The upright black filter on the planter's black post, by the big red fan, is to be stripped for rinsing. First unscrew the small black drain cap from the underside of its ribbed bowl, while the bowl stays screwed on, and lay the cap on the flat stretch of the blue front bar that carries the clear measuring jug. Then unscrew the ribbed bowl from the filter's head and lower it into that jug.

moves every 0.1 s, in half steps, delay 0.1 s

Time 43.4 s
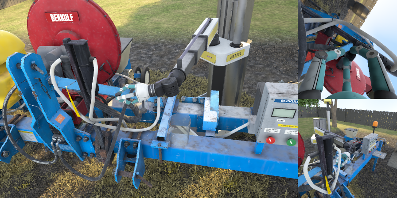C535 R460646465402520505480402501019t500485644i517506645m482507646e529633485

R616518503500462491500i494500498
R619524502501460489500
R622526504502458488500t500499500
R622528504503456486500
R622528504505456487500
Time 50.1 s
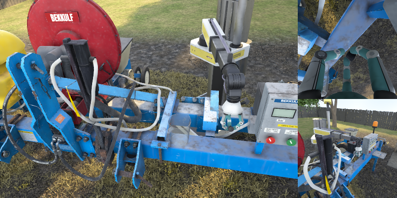C535 R586696453499599486491486401019t500484644i517506645m482508646e587634487

R500554500e501544498
R499560502e499546497
R499560502e500546500
R500560500e500546500
R500558500e500546500
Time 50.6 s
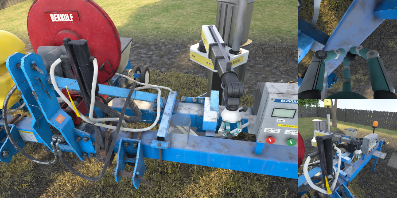C535 R586709453499599487491487401019t500484644i517506645m482508646e587648486

R500558500e500546500
R500556500e500546500
R500558500e500546500
R500552500e501546503
R500540500e500540504
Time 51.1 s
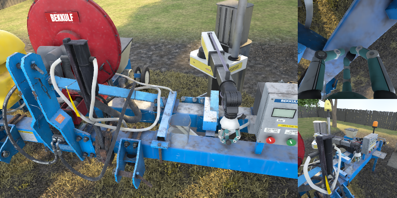C535 R586722453499599487491487401019t500484644i517506645m482508646e587661486

R500522500e500522504
hold
hold
hold
hold
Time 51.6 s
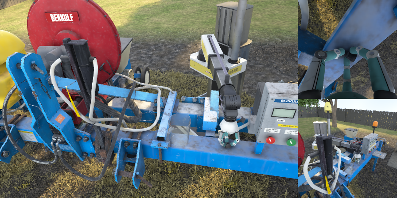C535 R586724453499599486491486401019t500484644i517506645m483508645e587663487

hold
Rt500499501i496501499m504500499
Rt500495502i501504501m500502500
Rt500491502i505506501m496505501
Rt500491502i506506501m495505501
Rt500493501i506505501m495504501
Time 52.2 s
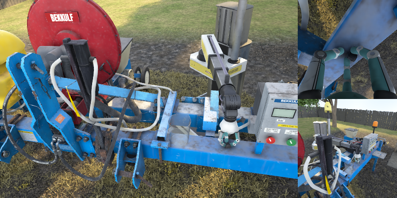C535 R586724453499599486491486401025t500480646i518509646m481510646e587663487

Rt500494501i503502500
Rt500493501i501501500m499501500
Rt500493502
hold
R500500500t500494502
Rt500493503
hold
Rt500493503
Rt500492503
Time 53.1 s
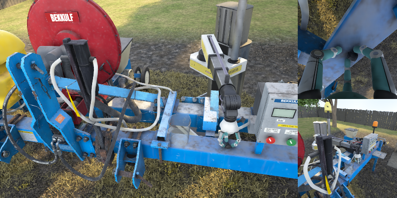C535 R586724453499599487491487401036t500475646i523513646m477513647e587663486

hold
R500498500t500491503
R500492500e500492504
R500482500t500491503e500482504
R499472502e500472504
R499462502t500503499e501464503
R500454500t500506498e501458503
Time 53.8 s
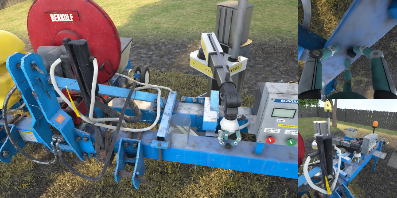C535 R586719453499599486491486401041t500467649i523513646m477513647e587658486

R500448500t500506498e501454503
R500442500t500504499e502454505
R500440500e502454505
R500442500e501454503
R500440500e501454503
